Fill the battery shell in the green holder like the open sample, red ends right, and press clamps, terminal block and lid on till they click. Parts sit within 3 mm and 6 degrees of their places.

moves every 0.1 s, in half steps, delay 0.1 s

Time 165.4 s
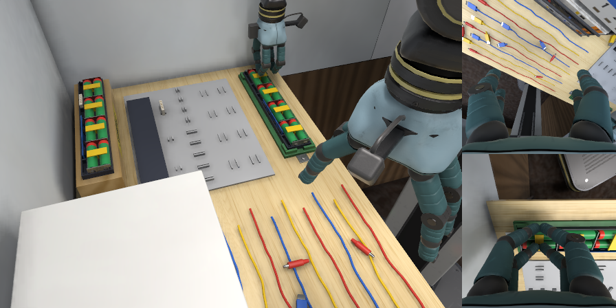C548 R525627445500600500529500404000t518494632i519508632m481507631r481493631e597546448 L537572303500600500427501569111t519566631i519434631m481434631r481566631e609515276

R502514499i500495498
R502520499
R503524501
R503526501m500497500
R501526502r500505499
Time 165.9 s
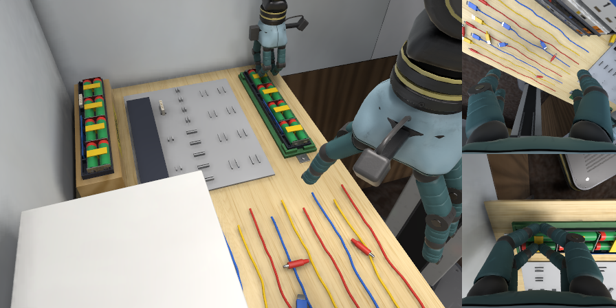C548 R525629445499600500529500404000t518495631i519508631m481506629r481492631e597546447 L538572303500600500427500569111t519566631i519434631m481434631r481566631e608515277

R501524502
R501516502
R501506502
R501496502
R503488497
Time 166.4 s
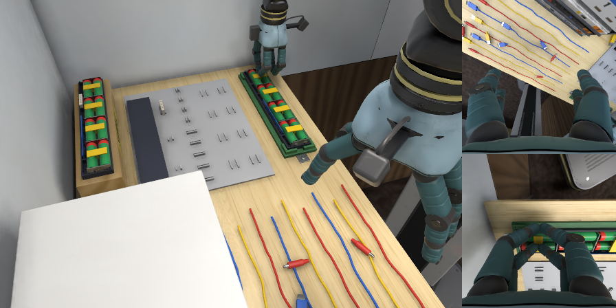C548 R525628445499600500529500404000t518495631i519508631m481506630r481492631e597546447 L537573303500600500427500569111t519566631i519434631m481434631r481566631e608515277

R511486469i500496498
R523488436e519506483
R531492415t500502499e524512475
R531494413m500497499
R522500439i500497499
